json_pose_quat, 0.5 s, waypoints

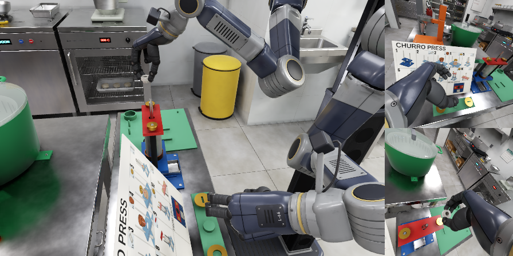R 533 -84 348, 9 9 -99, 76 -65 1, 17, tips 15 31 124, 24 63 125, 6 63 125, -10 43 56, -22 42 50. L 386 287 251, 7 -74 -67, -100 -9 0, 59, tips 15 -9 124, 23 -84 125, 6 -84 125, -10 -41 66, -21 -39 60. Base. Camera 532 580 643, -17 -79 -59, -98 18 4
{"right": {"position": [0.533, -0.084, 0.348], "rotation": [0.024, -0.906, -0.419, -0.059], "gripper": 0.017, "thumb": [0.015, 0.031, 0.124], "index": [0.024, 0.063, 0.125], "middle": [0.006, 0.063, 0.125], "ring": [-0.010, 0.043, 0.056], "little": [-0.022, 0.042, 0.050]}, "left": {"position": [0.386, 0.287, 0.251], "rotation": [0.275, 0.675, -0.614, 0.301], "gripper": 0.059, "thumb": [0.015, -0.009, 0.124], "index": [0.023, -0.084, 0.125], "middle": [0.006, -0.084, 0.125], "ring": [-0.010, -0.041, 0.066], "little": [-0.021, -0.039, 0.060]}, "base": [0.000, 0.000, 0.000]}

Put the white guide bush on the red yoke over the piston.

{"right": {"position": [0.526, -0.037, 0.333], "rotation": [0.020, -0.939, -0.340, -0.056], "gripper": 0.002, "thumb": [0.017, 0.048, 0.119], "index": [0.022, 0.054, 0.122], "middle": [0.006, 0.055, 0.122], "ring": [-0.011, 0.042, 0.056], "little": [-0.022, 0.042, 0.051]}, "left": {"position": [0.387, 0.287, 0.251], "thumb": [0.015, -0.008, 0.124], "ring": [-0.010, -0.041, 0.065]}}
